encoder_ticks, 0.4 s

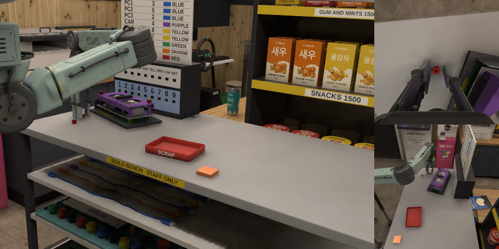R joints 9 107 -92 97 107 -86 -7, 623 340 22, 0 1 -100, 100 7 0, 27. Torso joints 618. Base. Camera -123 -876 400, 69 66 -29, 70 -72 4
2151,3269,1001,3151,3267,1073,1969,27,618,0,0,2048

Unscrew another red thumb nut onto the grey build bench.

2150,3286,1006,3145,3284,1067,2100,28,619,0,0,2048
